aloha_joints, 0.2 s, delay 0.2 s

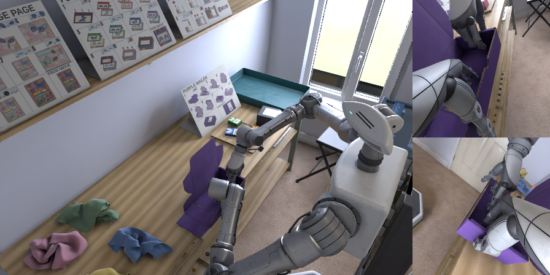R joints 61 55 -75 111 92 -46 -32, 560 -116 34, 0 -2 -100, -2 100 -2, 9, tips 16 36 134, 17 70 134, 6 53 78, -11 45 63. L joints 33 32 -48 119 44 -79 20, 526 49 21, -15 4 -99, -62 78 13, 77, tips 9 12 132, 17 -115 133, 7 -47 80, -10 -43 71. Torso joints 719. Base. Camera 36 859 1172, 46 -64 -62, -82 -58 -1
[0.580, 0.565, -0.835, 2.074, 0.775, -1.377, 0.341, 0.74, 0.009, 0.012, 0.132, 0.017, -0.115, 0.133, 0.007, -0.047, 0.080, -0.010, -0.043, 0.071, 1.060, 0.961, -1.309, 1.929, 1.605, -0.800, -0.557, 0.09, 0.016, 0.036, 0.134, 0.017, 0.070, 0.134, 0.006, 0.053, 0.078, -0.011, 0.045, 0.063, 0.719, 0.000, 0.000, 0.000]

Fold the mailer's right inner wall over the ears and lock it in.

[0.591, 0.558, -0.850, 2.049, 0.786, -1.405, 0.346, 0.58, 0.009, 0.010, 0.132, 0.015, -0.097, 0.137, 0.006, -0.047, 0.080, -0.010, -0.043, 0.071, 1.053, 0.967, -1.299, 1.923, 1.627, -0.793, -0.577, 0.00, 0.017, 0.042, 0.133, 0.017, 0.070, 0.134, 0.006, 0.051, 0.075, -0.011, 0.045, 0.063, 0.719, 0.000, 0.000, 0.000]
